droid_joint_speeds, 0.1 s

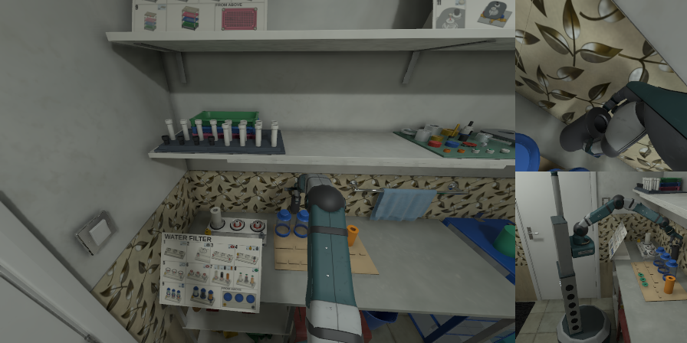R joints 24 49 71 20 0, 734 -286 199, 5 -2 -100, 91 -41 5, 32, tips 15 15 124, 15 78 125, 6 45 63. Torso joints 731. Base. Camera 27 148 847, 83 -23 -50, -27 -96 0

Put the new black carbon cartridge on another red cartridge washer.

[-0.32, -0.06, 0.04, 0.05, -0.03, 0.83, 0.000, 0.000, 0.000, 0.000, 0.000, 0.000, 0.000, 0.000, 0.000, 0.000, 0.000, 0.000, 0.00]
